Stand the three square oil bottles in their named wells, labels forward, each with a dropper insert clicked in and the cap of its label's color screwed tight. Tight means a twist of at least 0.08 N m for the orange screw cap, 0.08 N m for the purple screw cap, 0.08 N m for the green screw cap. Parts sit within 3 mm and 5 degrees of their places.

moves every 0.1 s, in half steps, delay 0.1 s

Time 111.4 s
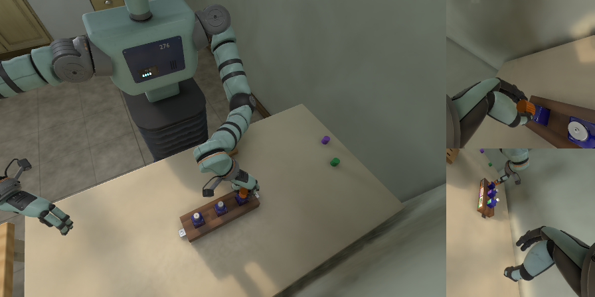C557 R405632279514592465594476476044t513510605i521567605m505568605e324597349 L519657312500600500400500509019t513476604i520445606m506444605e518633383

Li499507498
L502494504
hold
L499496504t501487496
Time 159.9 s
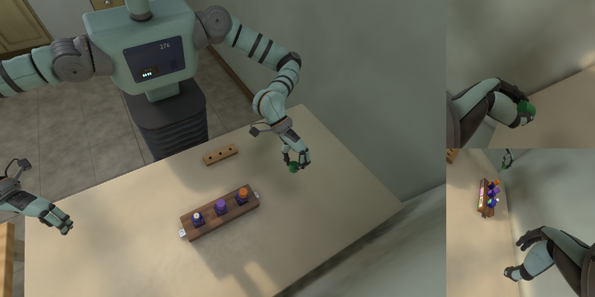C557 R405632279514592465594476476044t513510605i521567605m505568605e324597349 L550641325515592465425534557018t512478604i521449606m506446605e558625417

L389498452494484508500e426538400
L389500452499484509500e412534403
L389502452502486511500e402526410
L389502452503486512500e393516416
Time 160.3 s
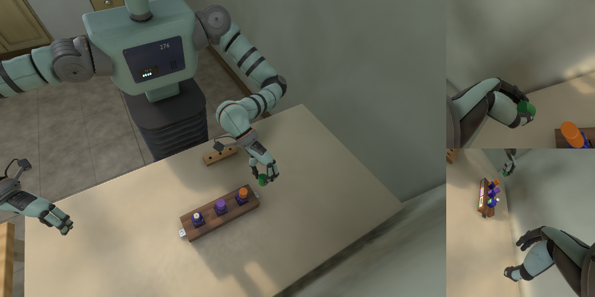C557 R405632279514592465594476476044t513510605i521567605m505568605e324596349 L526641314513592464417530546018t512478604i521449606m506446605e539632396

L389506452506486512500t504480494i497512495m499507497e388506422
L392508452511486515500e384492429
L393508453512486518500e385476437
L398510456513488517500e398460446
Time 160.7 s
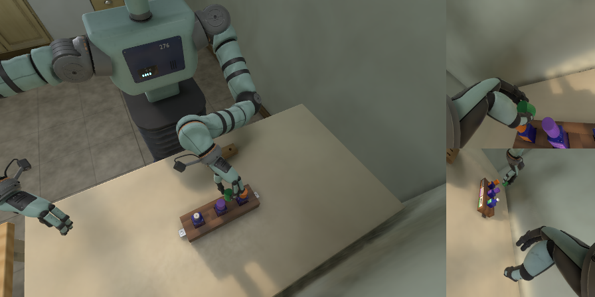C557 R404632279514592465594476476044t513510605i521567605m505568605e324596349 L501644302506596472409517538018t513478604i521449605m505446605e514631380

L411514463511490515500e421442453
L443520476506492512500e458448470
L475522490503496507500e486468485
L497514498e499486494
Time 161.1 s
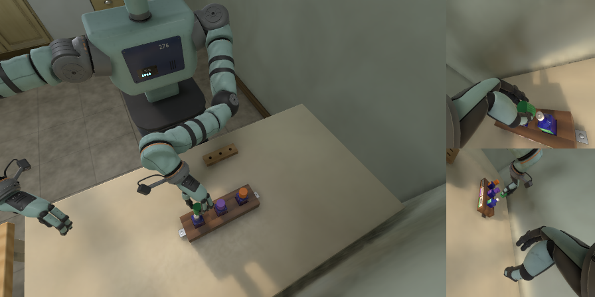C557 R404632278514592465594476476044t513510605i521567605m505568605e324596349 L484648295500598479405507532018t513478605i521449605m505446605e502621373

hold
hold
hold
hold
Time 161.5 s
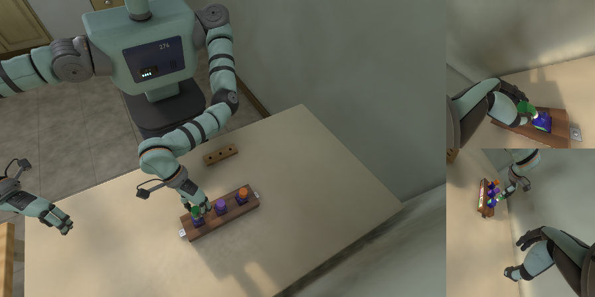C557 R405632279514592465594476476044t513510605i521567605m505568605e324596349 L484650294499598479405506532018t513478605i521449605m505446605e503621373

hold
hold
L504498505
hold
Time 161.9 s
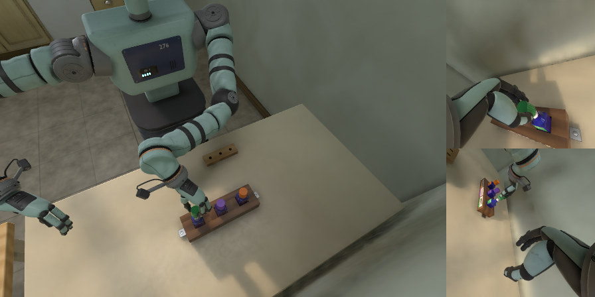C557 R404632279514592465594476476044t513510605i521567605m505568605e324596349 L484650294499598479405505532018t513478605i521449605m505446605e503621373

hold
hold
L499498504497500500500
L501502506494500501500
L501506506492500501500
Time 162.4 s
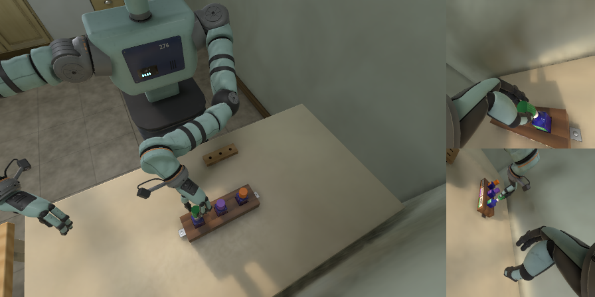C557 R404632279514592465594476476044t513510605i521567605m505568605e324596349 L484650294498597477405506532018t513478605i521449605m505447605e504622374

L499508504
L502508504
L502508504i497513495m500506498
L502506504
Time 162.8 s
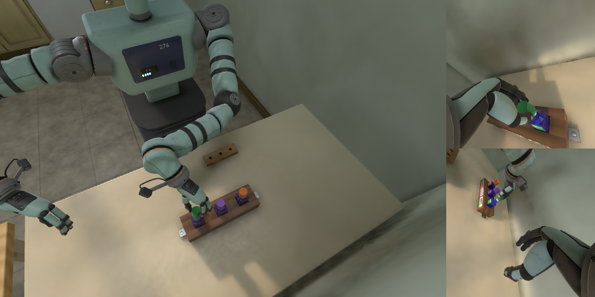C557 R405632279514592465594476476044t513510605i521567605m505568605e324596349 L484653295498597475405506532018t513478605i521449605m505446605e505624374

L500502507
L501502508
L501504506
L500506500
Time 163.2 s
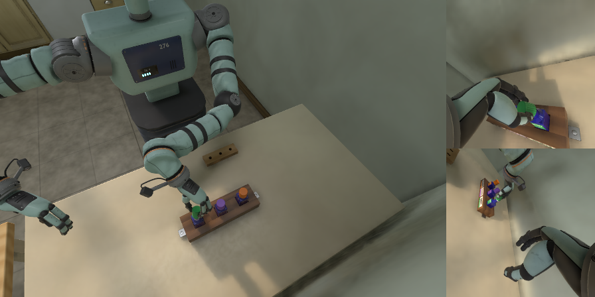C557 R405632279514592465594476476044t513510605i521567605m505568605e324596349 L484654295498597475405506532018t513478605i521449605m505446605e505625375

L501504496
L500498493506500499500
L499498494518500498500e477458481
L500500497526500499500e470446476
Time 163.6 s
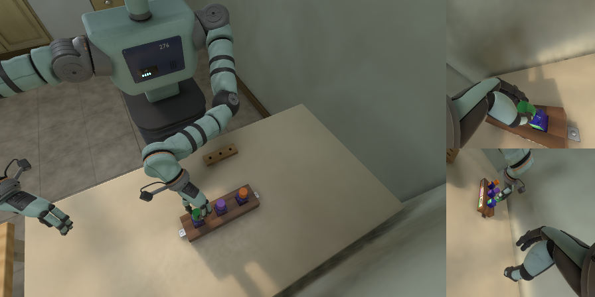C557 R405632279514592465594476476044t513510605i521567605m505568605e324596349 L484655293499598481405505532018t513478605i521449605m505446605e502620373

L500500500526500499500e465448480
L500498500520500500500
hold
hold
